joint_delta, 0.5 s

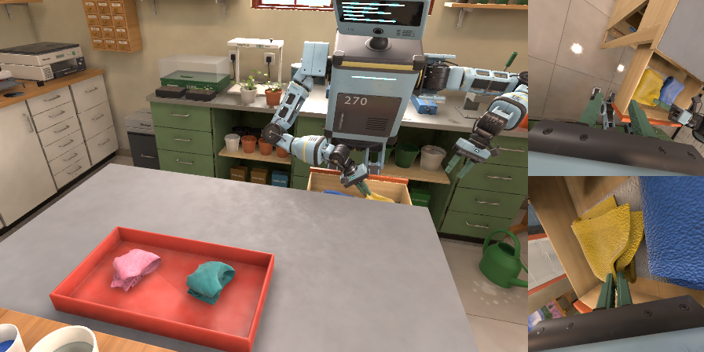R joints 50 28 -72 111 45 -53 72, 317 43 730, 4 65 -76, -4 -75 -65, 5. L joints 123 93 -119 133 -92 58 -133, 335 339 884, 13 -35 -93, 16 -92 36, 46. Torso joints 436. Base. Camera 1543 -146 1476, -85 -18 -50, -22 98 2

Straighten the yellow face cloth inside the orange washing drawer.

R471516500508466515514502 B500500500
